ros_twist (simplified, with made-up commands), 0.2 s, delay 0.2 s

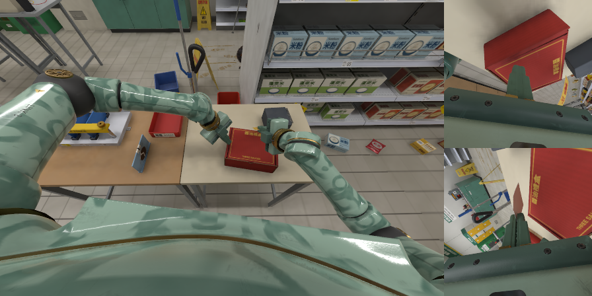R 471 -97 999, 72 35 -60, -60 -12 -79, 0. L 440 27 941, 4 -47 -88, 75 -57 33, 0. Base. Camera 105 8 1449, 51 6 -86, 13 -99 0

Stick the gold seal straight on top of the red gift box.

right_twist: {linear: {x: -0.018, y: 0.016, z: -0.009}, angular: {x: 0.05, y: -0.02, z: -0.22}}
right_gripper: {position: 0.000}
left_twist: {linear: {x: 0.029, y: -0.022, z: -0.001}, angular: {x: -0.34, y: 0.31, z: 0.54}}
left_gripper: {position: 0.000}
cmd_vel: {linear: {x: 0.000, y: 0.000}, angular: {z: 0.00}}
